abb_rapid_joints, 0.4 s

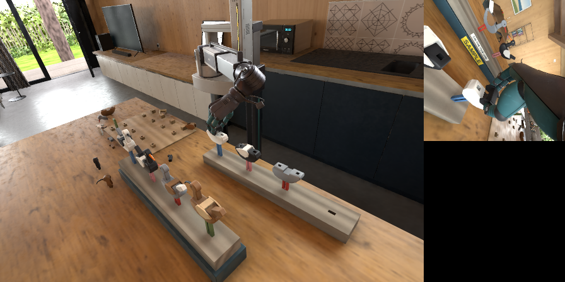R joints -55 94 249 -50 -93 52, 589 505 1093, 5 -45 -89, 98 -14 12, 35, tips 15 19 122, 24 69 123, 6 70 124, -8 28 65, -17 31 56. Torso joints 709. Base. Camera 1149 1048 1541, -59 -60 -54, -66 74 -11
MoveAbsJ [-54.8,94.5,249.3,-50.1,-92.7,52.3], vmax, fine, tool0;
g_MoveTo 35.1;
Set_thumb [15.2,19.4,122.0];
Set_index [23.5,69.3,122.8];
Set_middle [5.9,69.7,123.6];
Set_ring [-8.3,28.4,64.6];
Set_little [-16.9,31.3,56.3];
Set_torso [709.3];
Set_base [0.0,0.0,0.0];

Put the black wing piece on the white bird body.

MoveAbsJ [-53.7,94.7,256.7,-45.9,-93.8,49.8], vmax, fine, tool0;
g_MoveTo 20.1;
Set_thumb [15.7,29.5,120.0];
Set_index [23.2,65.4,122.2];
Set_middle [5.5,63.6,122.1];
Set_ring [-8.2,28.5,63.6];
Set_little [-16.1,30.9,57.5];
Set_base [0.0,0.2,0.0];
